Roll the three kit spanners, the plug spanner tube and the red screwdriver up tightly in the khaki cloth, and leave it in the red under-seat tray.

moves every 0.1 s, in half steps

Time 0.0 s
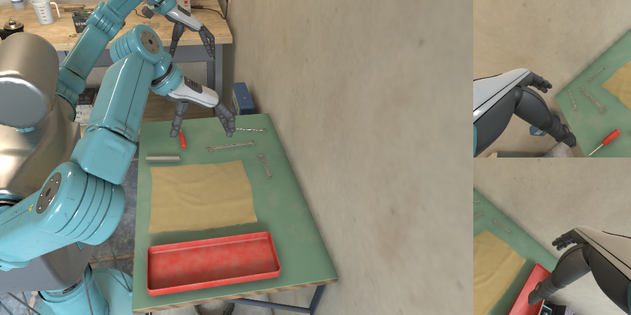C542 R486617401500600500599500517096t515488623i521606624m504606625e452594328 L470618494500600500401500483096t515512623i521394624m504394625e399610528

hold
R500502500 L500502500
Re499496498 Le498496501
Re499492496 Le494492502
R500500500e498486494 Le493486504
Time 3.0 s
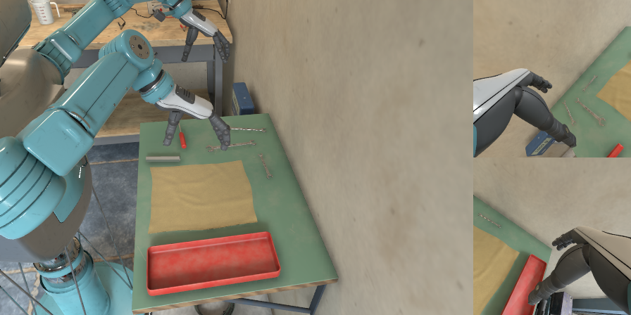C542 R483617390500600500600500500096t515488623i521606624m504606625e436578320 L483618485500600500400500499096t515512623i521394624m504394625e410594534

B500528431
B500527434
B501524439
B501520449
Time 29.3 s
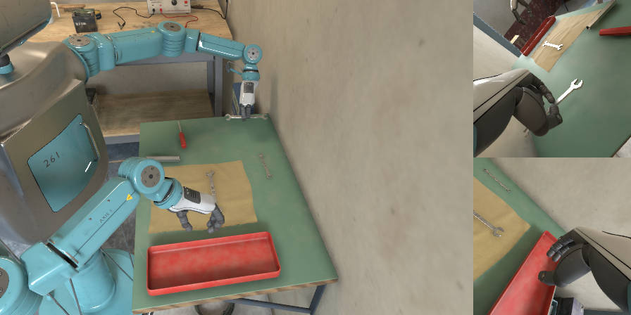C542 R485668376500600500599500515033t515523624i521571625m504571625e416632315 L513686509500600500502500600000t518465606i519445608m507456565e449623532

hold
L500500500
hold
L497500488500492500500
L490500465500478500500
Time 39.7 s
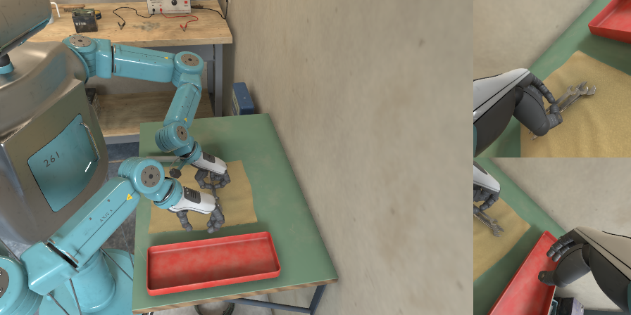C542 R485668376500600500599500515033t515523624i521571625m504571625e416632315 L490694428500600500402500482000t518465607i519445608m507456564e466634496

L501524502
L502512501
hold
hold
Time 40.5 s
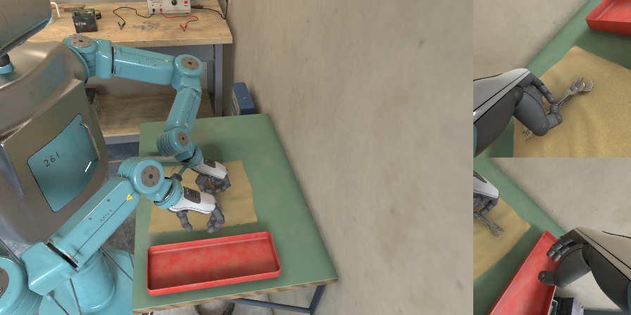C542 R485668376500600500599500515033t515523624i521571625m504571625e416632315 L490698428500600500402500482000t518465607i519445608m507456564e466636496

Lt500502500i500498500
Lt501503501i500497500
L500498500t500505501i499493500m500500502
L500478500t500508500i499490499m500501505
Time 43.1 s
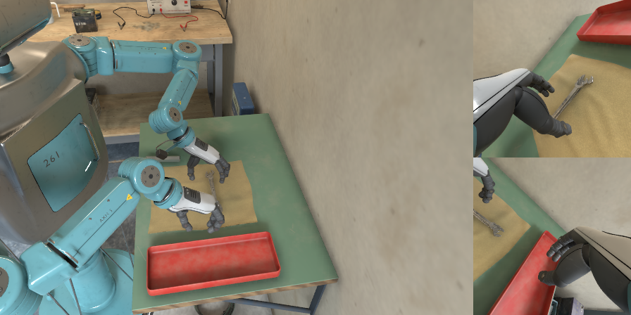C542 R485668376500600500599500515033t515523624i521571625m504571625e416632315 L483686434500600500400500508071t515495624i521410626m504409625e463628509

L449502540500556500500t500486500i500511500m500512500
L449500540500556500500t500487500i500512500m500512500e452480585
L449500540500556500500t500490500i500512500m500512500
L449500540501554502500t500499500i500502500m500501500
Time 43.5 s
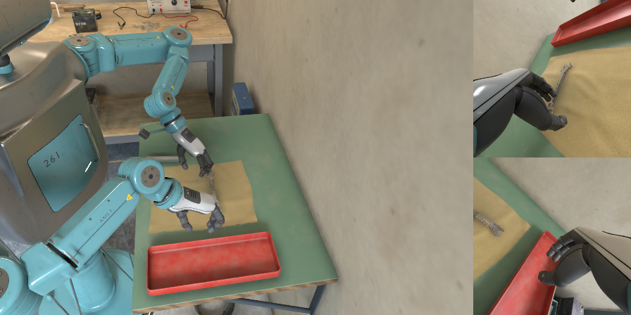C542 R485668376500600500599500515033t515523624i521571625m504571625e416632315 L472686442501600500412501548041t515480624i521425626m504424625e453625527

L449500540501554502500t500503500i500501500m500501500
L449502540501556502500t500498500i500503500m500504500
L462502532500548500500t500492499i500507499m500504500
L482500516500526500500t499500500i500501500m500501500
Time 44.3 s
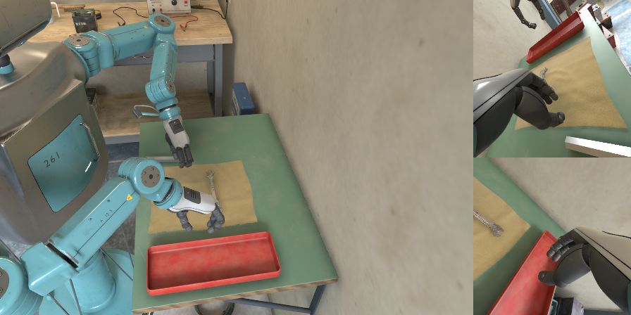C542 R485668376500600500599500515033t515523624i521571625m504571625e416632315 L462686451500600500439500580027t515474623i521433625m504430625e438622541

R499500498 Lt500503501m500500501 B500500501
R501500496500502500500 L503500497 B499499503
R502500491 L508500491500502500500 B498499505
R500500487500504500500 L509500489500504500500 B497498508
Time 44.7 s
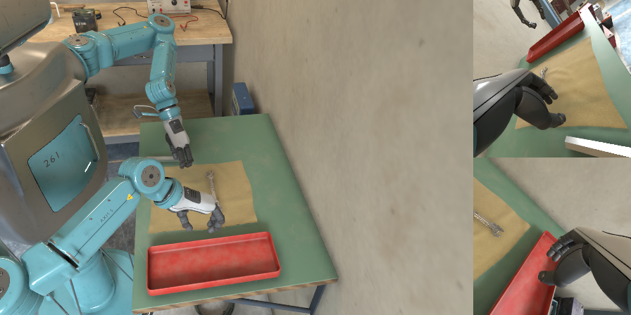C542 R485668376500600500599500515033t515523624i521571625m504571625e417632315 L462686450500600500439500579032t515477624i521430625m504430626e438622541

R501500483500504500500 L513500488500504500500 B496498511
R502500479500506500500 L516500485500506500500 B495497513
R501500477500506500500 L518500482500506500500 B494497514
R503500474500506500500 L518500478500506500500 B493497516
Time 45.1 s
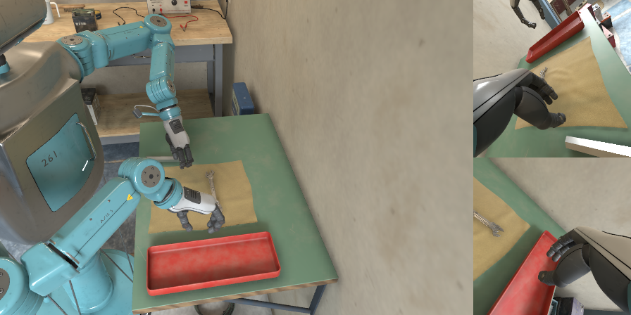C542 R485668375500600500599500515033t515523624i521571625m504571625e417632314 L462686451500600500439500580032t515477624i521430625m504430626e435622540

R502500472500508500500 L522500477500508500500 B492496519
R503500468500508500500 L526500476500508500500e529492477 B492496520
R502500466499508498500 L526500474500508500500 B492496521
R504500465499510498500 L527500471500510500500 B492495522
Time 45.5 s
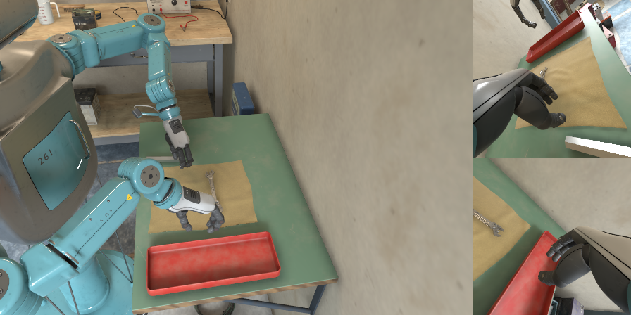C542 R485668376500600500599500516033t515523624i521571625m504571625e417632314 L462686451500600500439499579032t515477624i521430625m504430626e430621539

R502500466500510500500 L527500471498510501500 B491495523
R504500463500510500500 L527498471500510500500 B491495523
R502500464500510500500 L527500471500510500500 B491495523
R504500463500510500500 L527500471500508500500 B491495522
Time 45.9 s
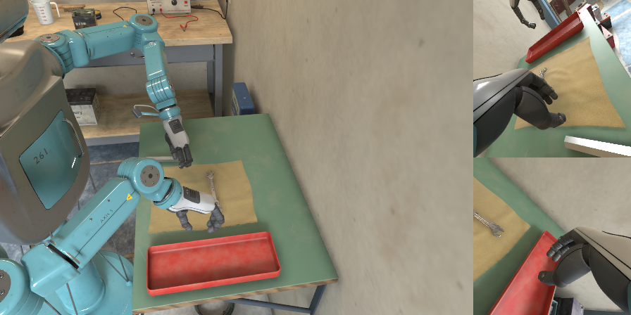C542 R485668376500600500599500515033t515523624i521571625m504571625e418632313 L462686451499600500440499580032t515477624i521430625m504430626e424621537

R504500463500508500500 L527500473499508498500 B491496522
R503500468500508500500 L526500474499508498500 B491496521
R502500470500508500500 L526500476500508500500 B492496520
R502500470500508500500 L524500476500508500500 B493496519
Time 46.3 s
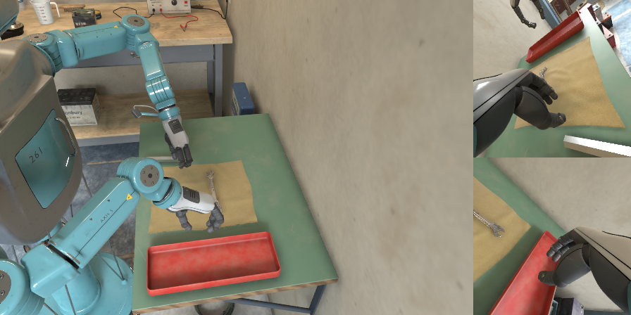C542 R485668376500600500599500515033t515523624i521571625m504571625e418632313 L461686451500600500439500579032t515477624i521430625m504430626e419621534

R504500472498508501500 L522500477500508500500 B493496518
R503500476498506501500 L519500480500506500500 B494497516
R502500479500506500500 L516498485500506500500e518492482 B495497513
R501500483 L513500488e514492485 B495498511
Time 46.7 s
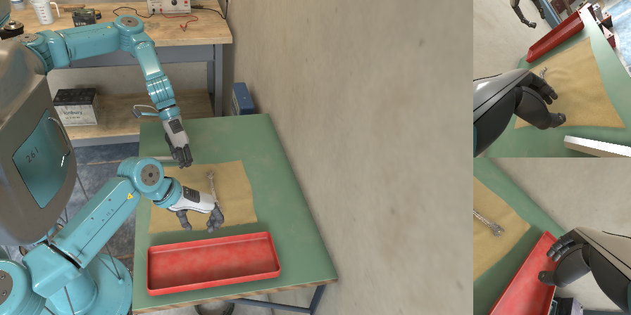C542 R485668376500600499599500515033t515523624i521571625m504571625e419631313 L461686451499600500439499579032t515477624i521430625m504430626e415620532

R502500485500504500500 L511500488500504500500 B496498509
R502498491 L508500491 B497499507
R501500496 B499499504
hold
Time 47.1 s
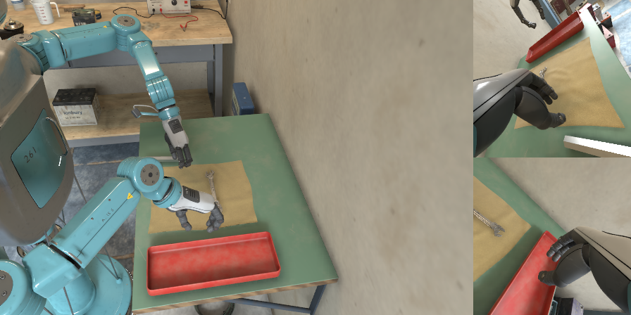C542 R485668376500600499599500516033t515523624i521571625m504571625e419631313 L461686451499600500439499579032t515477624i521430625m504430626e413619531

L502500499
hold
R500500500
hold
hold
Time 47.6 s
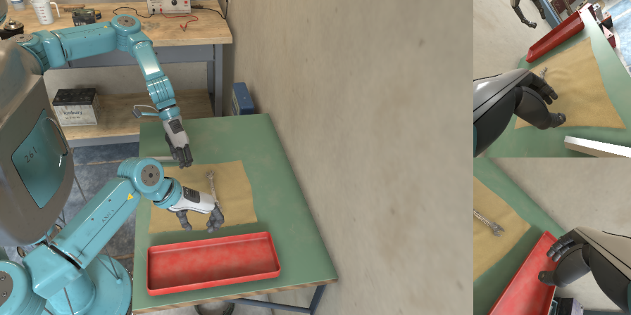C542 R485668376500600499599500516033t515523624i521571625m504571625e419631312 L462686451499600500439499579032t515477624i521430625m504430626e413620531

L488500510500514500500
L473500521500528500500
L463500530500540500500
L458500533500546500500
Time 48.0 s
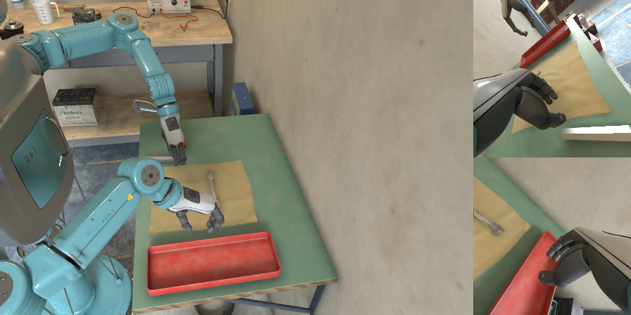C542 R485668376500600499599500516033t515523624i521571625m504571625e419631312 L457686454500600500454499589032t515477624i521430625m504430626e410619534

L456500534500548500500
L455500532500548500500
L460500528500542500500
L471500523500534500500
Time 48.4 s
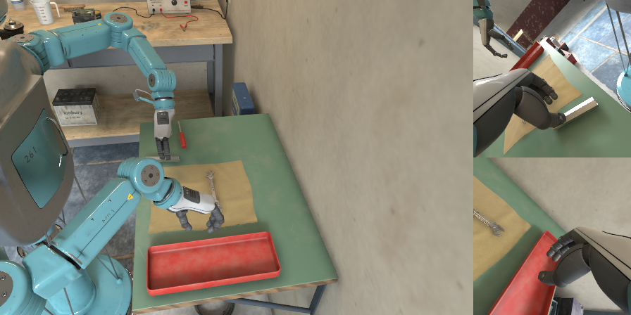C542 R485668376500600499599500516033t515523624i521571625m504571625e419631312 L448686461500600500485500599032t515477624i521430625m504430626e404621539

L485500513500520500500
hold
hold
L500500500
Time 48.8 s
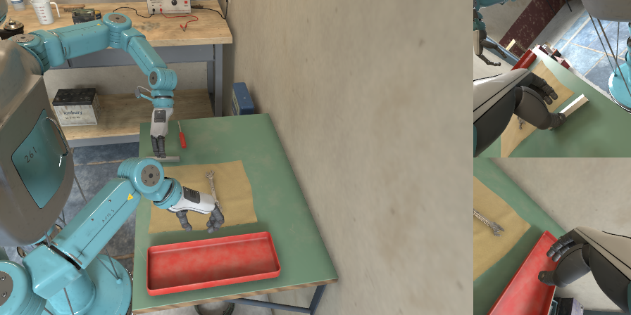C542 R485668376500600499599500516033t515523624i521571625m504571625e419631312 L446686463500600500494500600032t515477624i521430625m504430626e403621540

L500504500
L499518502500496500500
L497532503500494500500
L497538503e501510498
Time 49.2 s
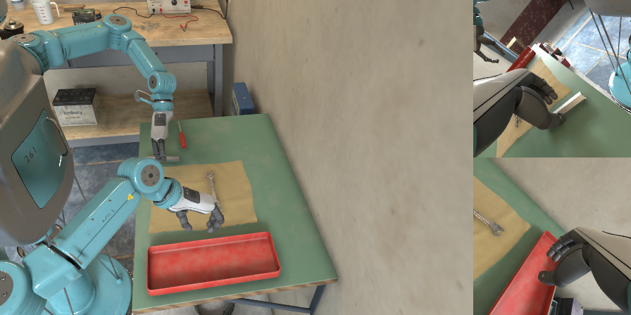C542 R485668376500600499599500516033t515523624i521571625m504571625e419631312 L445691463500600500492500600032t515477624i521430625m504430626e402623540

L498536501e503508497
L500526500
L500520500
L500510500
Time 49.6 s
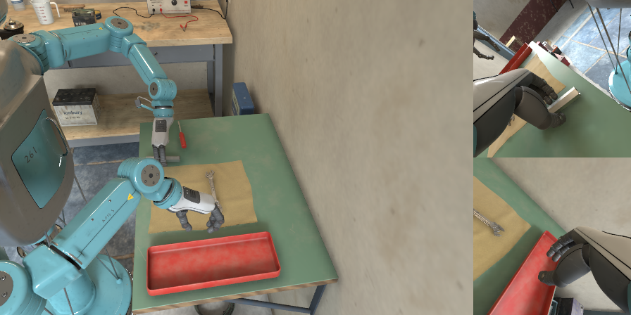C542 R485668376500600499599500516033t515523624i521571625m504571625e419631312 L445696463500600500491500600032t515477624i521430625m504430626e403625540

hold
R500500500 Lm500499500
hold
Lt500497500i500503500m500503500
Lt500495500i500505500m500505500
Lm500505500
Lt500495500i500505500m500506500
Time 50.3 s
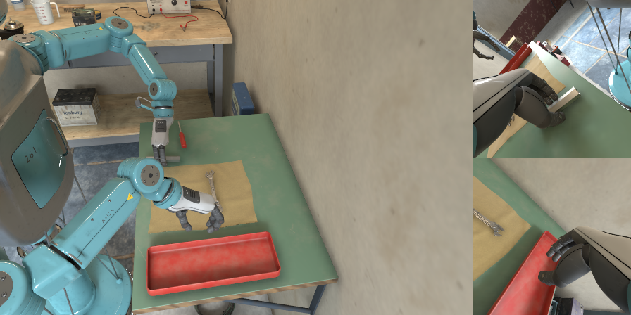C542 R485668376500600499599500516033t515523624i521571625m504571625e419631312 L445696463500600500491500600025t515474624i521433625m504434626e403625540

Lt500496500i500505500m500505500
Lt500495500i500505500m500506500
Lt500498500i500506500m500501500
Lt500500499i500506500
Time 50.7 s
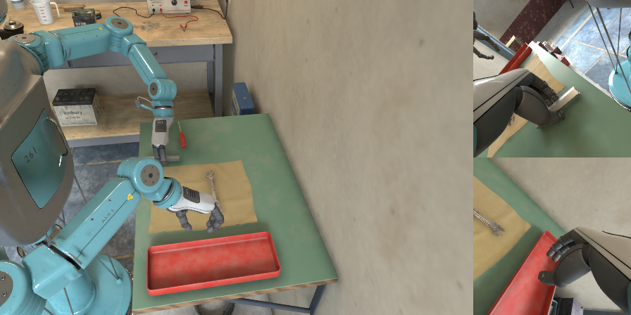C542 R485668376500600499599500516033t515523624i521571625m504571625e419631312 L445696463500600500491500600018t515472625i521438626m504439626e403625540

Lt500495499i500502499m500503499
Lt501489497i500504498m500505498
Lt501484496i499507497m500506498
hold
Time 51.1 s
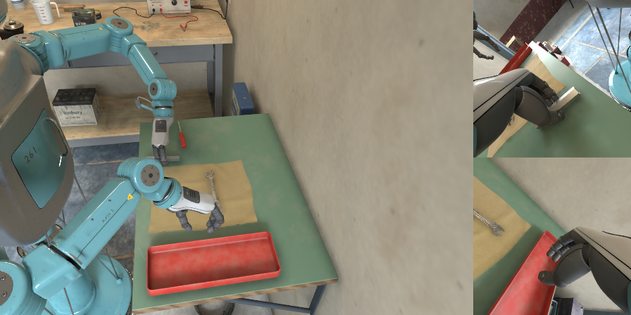C542 R485668376500600499599500516033t515523624i521571625m504571625e419631312 L445696463500600500491500600017t515471624i521440625m504439625e403625540

hold
L500496500i500508497
L500486500
L500472500
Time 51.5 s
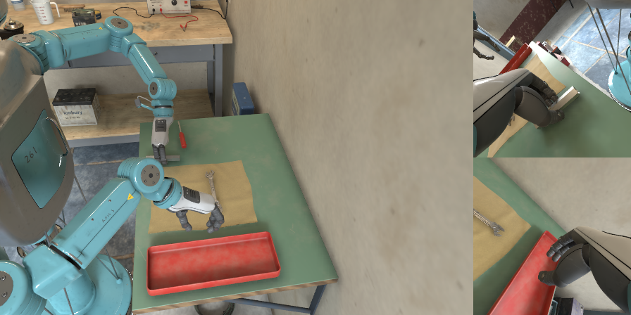C542 R485668376500600499599500516033t515523624i521571625m504571625e419631312 L445695463500600500491500600016t515471624i521440625m504440626e403624540

L499462498
L500458500
L500460500
L500476500
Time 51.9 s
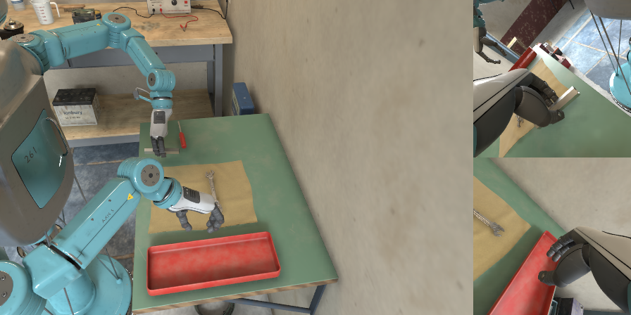C542 R485668376500600499599500516033t515523624i521571625m504571625e419631312 L445686463500600500491500600016t515471624i521440625m504440626e402621541

hold
hold
L500500500
L501500498500498500500
L513498488497484497500
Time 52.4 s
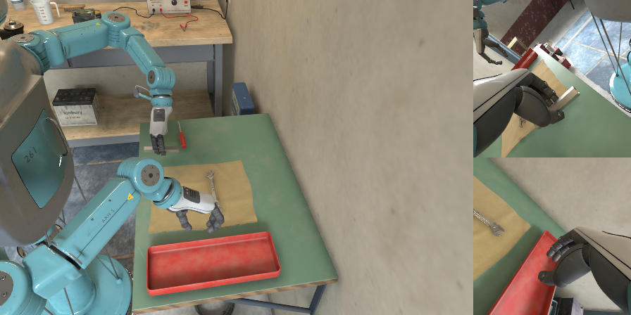C542 R485668376500600499599500516033t515523624i521571625m504571625e419631312 L445685463500600500491500600016t515471624i521440625m504440626e402621541

L526500476496466495500e507490496
L536500466496452493500
L540500461493446490500
L542500458491444490500
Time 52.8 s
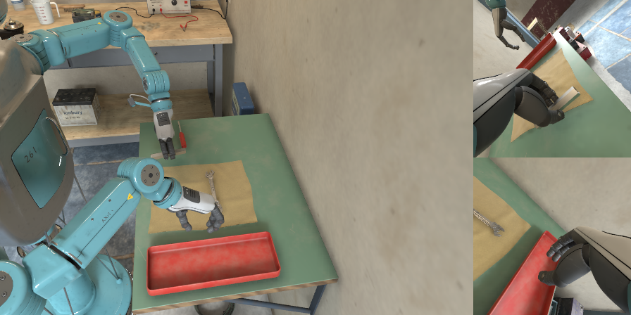C542 R485668376500600499599500516033t515523624i521571625m504571625e419631312 L452686457506600498461504592016t515471624i521440625m504440626e404619539

L544500458491442490500
L545498455492440488500
L545498455492440488500
L546498457492440488500
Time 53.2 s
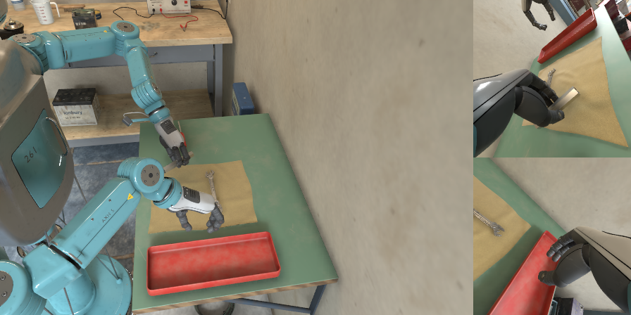C542 R485668376500600499599500516033t515523624i521571625m504571625e419631312 L462686447514599496427513567016t515471624i521440625m504440626e411627532

L546498457492440488500
L546498457492440488500
L546500457492440488500e544542416
L546500457493440490500e543536406
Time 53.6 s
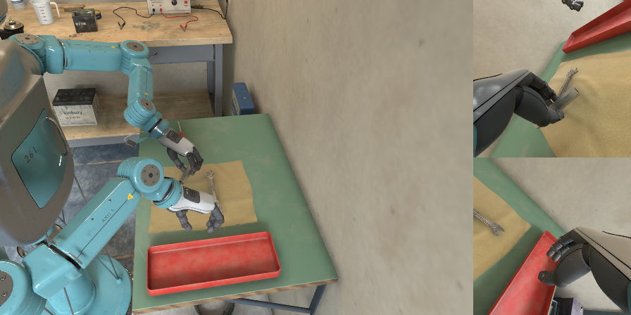C542 R485668376500600499599500516033t515523624i521571625m504571625e419631312 L472685438523597499407523529015t515470624i521440625m504440625e420637518

L546500457493440490500e539532399
L544508458493442490500e529532395
L539516461495448491500e520530400
L522530477496466495500e507528431
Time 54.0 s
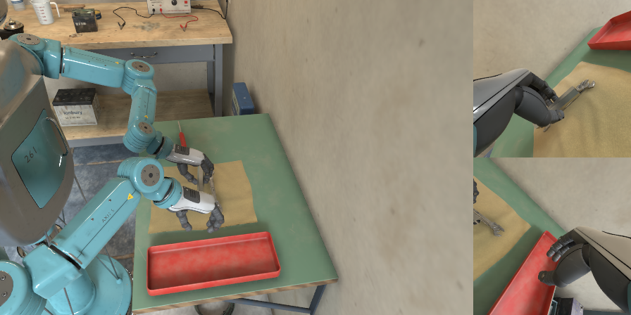C542 R485668376500600499599500516033t515523624i521571625m504571625e419631312 L481687429529596504405530489015t515470624i521440625m504440625e426643496

L510540491499484496500e496524466
L502538499
L500526500
L500514500
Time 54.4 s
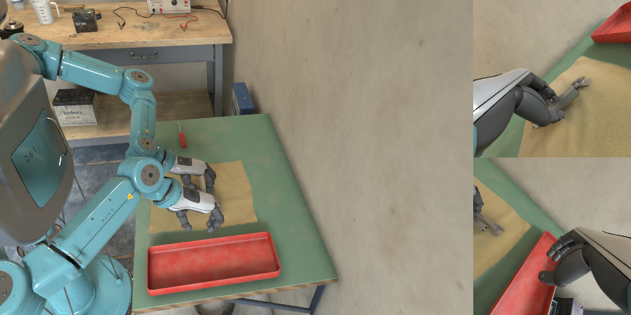C542 R485668376500600499599500516033t515523624i521571625m504571625e419631312 L483694428530595506407531482015t515470624i521440625m504440625e425647492

hold
hold
hold
Lt501491498i500503499m500501499
L500502500t500499499i500496500m500495499
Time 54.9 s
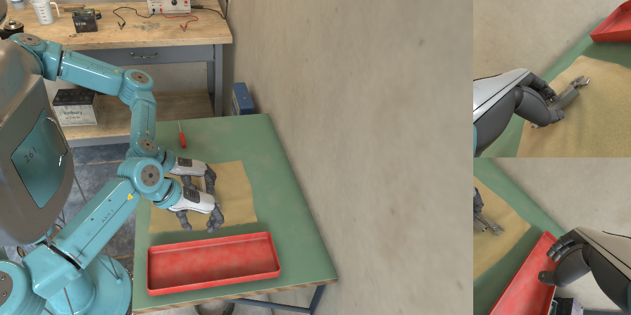C542 R485668376500600499599500516033t515523624i521571625m504571625e419631312 L483694428530595506407531482016t515470624i521440625m504439625e425648492

Lt500505500i500491501m500492500
Lt500506500i500491500m500492500
Lt500507500
Lt500507501i500498500
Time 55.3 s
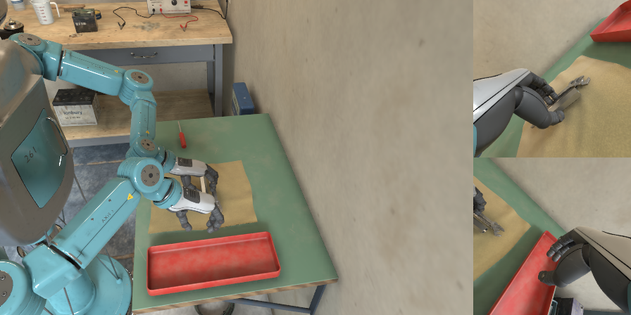C542 R485668376500600499599500516033t515523624i521571625m504571625e419631312 L483694428531595506407531482027t515473623i521430625m504431625e425648492

Lt500507501
Lt500507501
L498502499t500507501
L498500499t500507501
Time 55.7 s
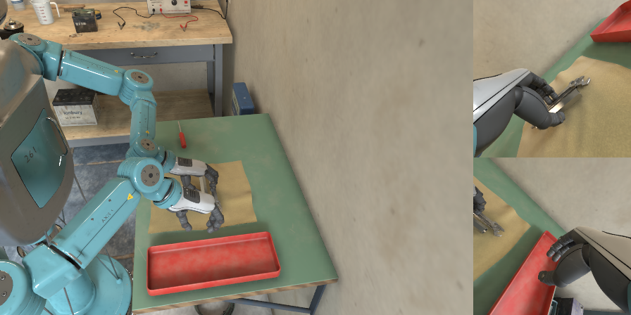C542 R485668376500600499599500516033t515523624i521571625m504571625e419631312 L483694428531595506407531482029t515475624i521430625m504430625e425648492

L498498499t500507501
L498498501
L502498501t500505501
L507498502
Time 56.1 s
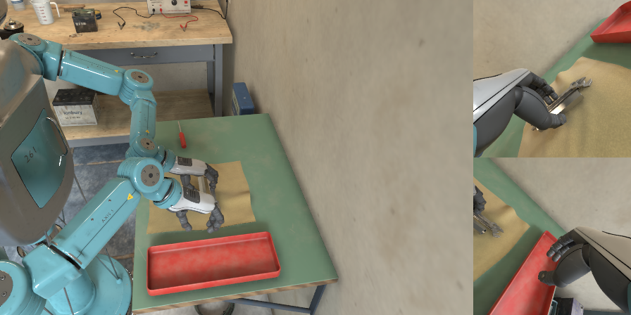C542 R485668376500600499599500516033t515523624i521571625m504571625e419631312 L483694428530595506407531482034t515479625i521430625m504430625e425647492

L511500501
L511500503t499501501
L511502503t500499500
L509502502t500498500
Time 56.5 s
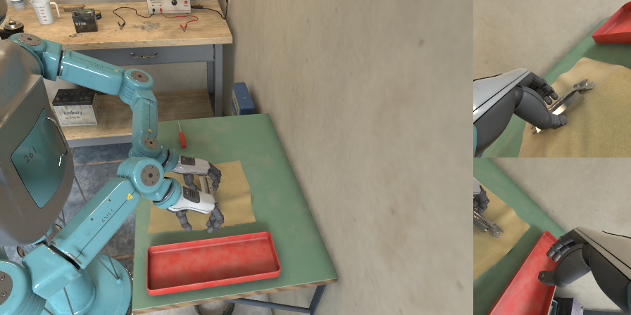C542 R485668376500600499599500516033t515523624i521571625m504571625e419631312 L485693429530595506407531482035t515480625i521430625m504430625e425647492

L506500500t500497500
L502494501t500497500
L492478502t500496499
L480462510499498502500
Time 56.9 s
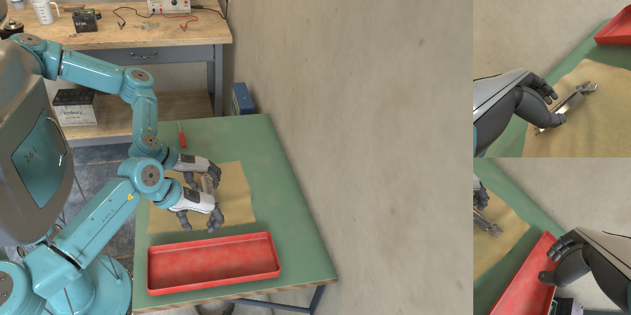C542 R485668376500600499599500516033t515523624i521571625m504571625e419631312 L484690429530595506407531482031t515477625i521430625m504430625e426646492

L471464542498498507500e498480549
L463478578499498511500e487482581
L460490604498496513500e471486600
L460496610496496516500e461486606
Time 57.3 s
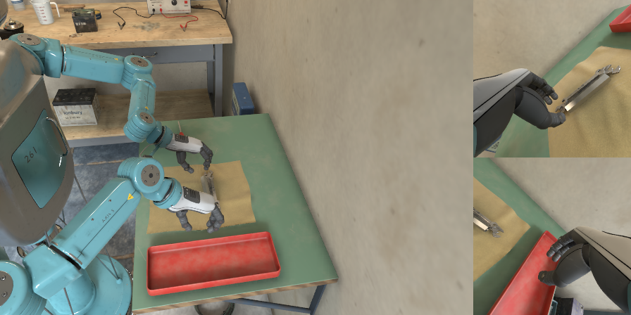C542 R485668376500600499599500516033t515523624i521571625m504571625e419631312 L476686446523597504405523480030t515476624i521431625m504430625e423643507

L458500613497496518500e450482605
L458500613497496518500e442480601
L461500614496496516500e434476595
L460500612496496516500e427472591
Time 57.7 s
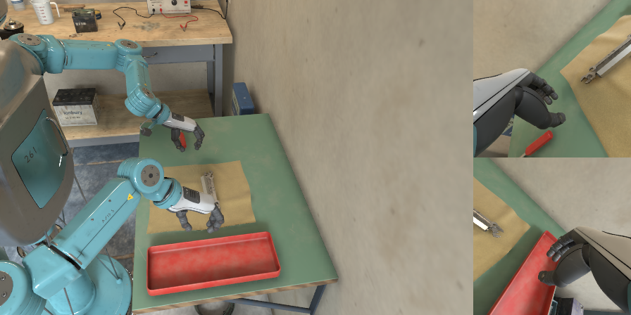C542 R485668376500600499599500516033t515523624i521571625m504571625e419631312 L467686470511599502403511477030t515476624i521431625m504430625e410639529

L462498610496496516500e422468582
L463500601498496515500e424468568
L472500579500498513500
L481500554498498509500
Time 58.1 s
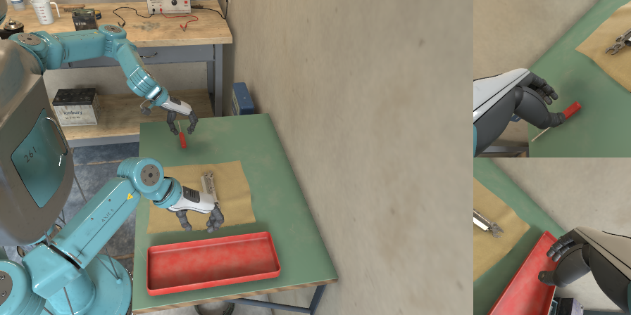C542 R485668376500600499599500516033t515523624i521571625m504571625e419631312 L459686489501600500403501474030t515476624i521431625m504430625e395632543

L491502526
L498500509
hold
hold
L500518500t500501500i500499500m500499500
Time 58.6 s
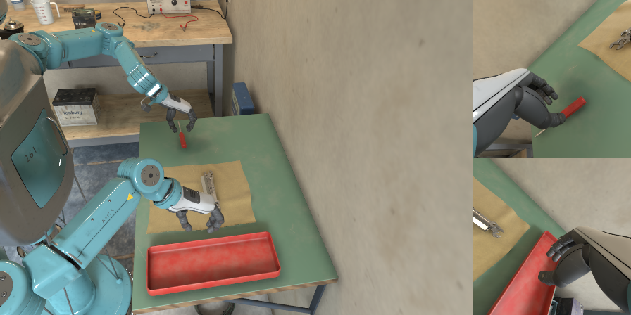C542 R485668376500600499599500516033t515523624i521571625m504571625e419631312 L459686491500600500403500474030t515476624i521431625m504430625e392631545

L500534500500502500500
L500538500
L500534500
L500526500
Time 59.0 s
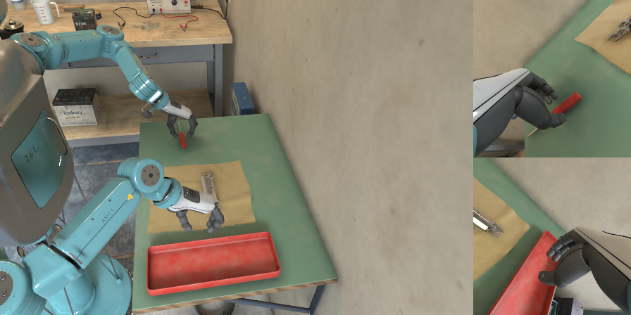C542 R485668376500600499599500516033t515523624i521571625m504571625e419631312 L459693491500600500403500475032t515477624i521430625m504429625e392634545

L500520500
L500510500
hold
L500500500
hold
Lt500498500i500503500m500503500
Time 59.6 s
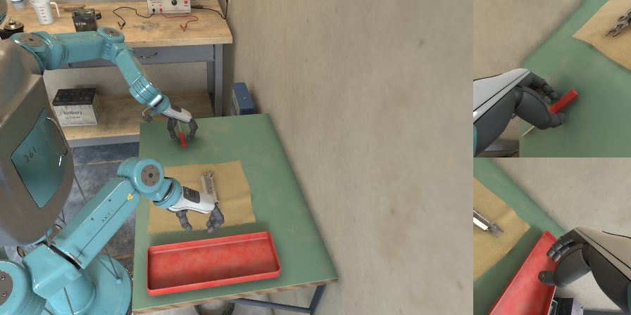C542 R485668376500600499599500516033t515523624i521571625m504571625e419631312 L459696491500600500403500475032t515477624i521430625m504429625e392635544

Lt500495500i500505500m500505500
Li500505500
Lt500496500i500505500m500505500
Lt500496500i500505500m500505500
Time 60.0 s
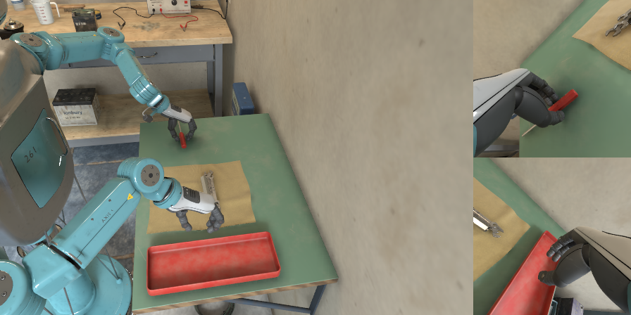C542 R485668376500600499599500516033t515523624i521571625m504571625e419631312 L459696491500600500403500475021t515472624i521436625m504435625e392635544

Lt500496500i500505500m500505500
Lt500496500i500505500m500505500
Lt500501500i500506500m500505500
Lt500496499i500503499m501501499
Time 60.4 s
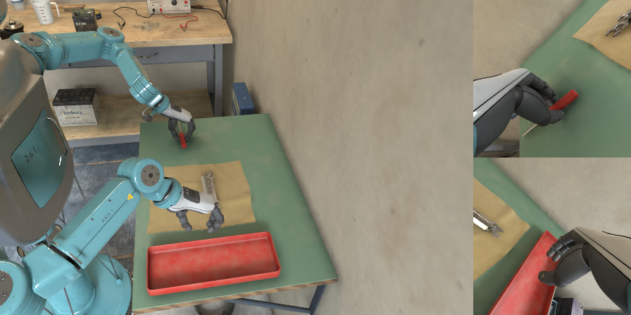C542 R485668376500600499599500516033t515523624i521571625m504571625e419631312 L459696491500600500403500475016t515471625i521441626m504440626e392635544

Lt501490497i499505497m501501498
L500500500t501484495i499506497m500502498
L500494500t501486496
L500484500i500508498m500504499
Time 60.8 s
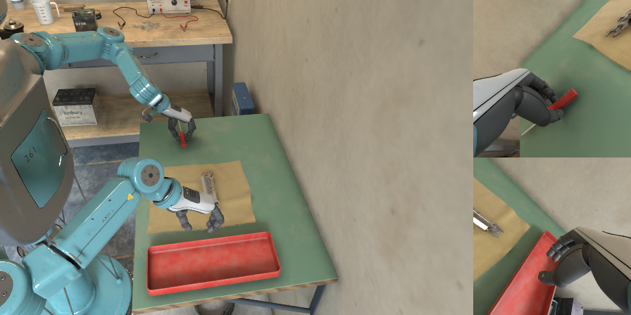C542 R485668376500600499599500516033t515523624i521571625m504571625e419631312 L459695491500600500403500475014t515468624i521440625m504439625e392635544

L500472500
L500464500t501489497
L500460500
L500462500
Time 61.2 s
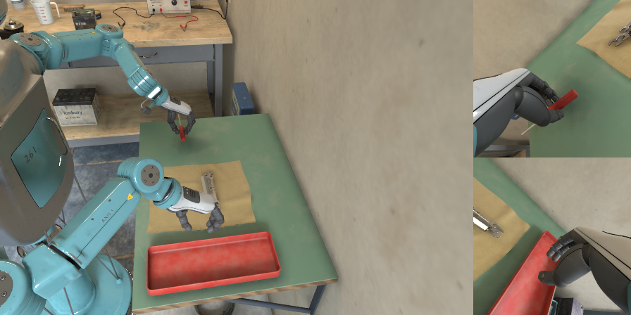C542 R485668376500600499599500516033t515523624i521571625m504571625e419631312 L459687491500600500403500475014t515468624i522440626m504439625e392633545

L500476500
L500492500
hold
hold
L508498479501500502500e524498489
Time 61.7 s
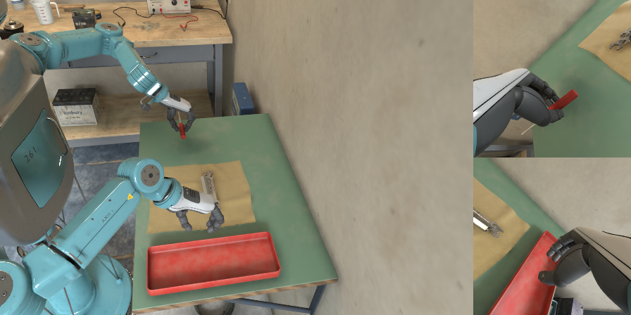C542 R485668376500600499599500516033t515523624i521571625m504571625e419631312 L459685491500600500403500475014t515468624i522440625m504439625e392632545

L520498456499500504500
L534498431498502507500
L543498412498502509500
L547496400499502511500
